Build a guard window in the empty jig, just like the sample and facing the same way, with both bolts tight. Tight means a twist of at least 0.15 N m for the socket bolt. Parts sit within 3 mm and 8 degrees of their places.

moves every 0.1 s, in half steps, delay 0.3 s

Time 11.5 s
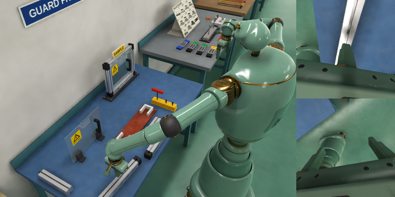C541 R626732628501600499572500569110e697673623 L456783423499600498419500559000e518689421

L503450500
L503458500501500498500
L502472501
L500486500
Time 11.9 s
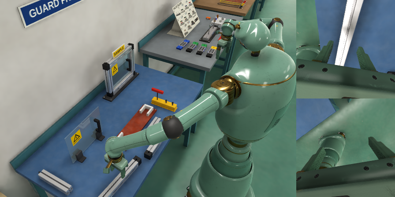C541 R626732628501600499572500569110e697673623 L456776423499600498419500559066e522686416

hold
hold
hold
L499512502
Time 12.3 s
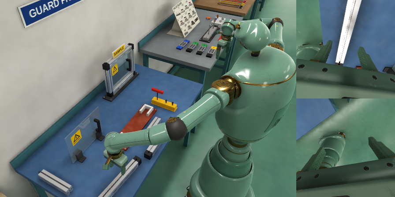C541 R626732628501600499572500569110e697673623 L456771423500600499419500559066e523686415

L499528502
L499550502
L497566500
L496574502
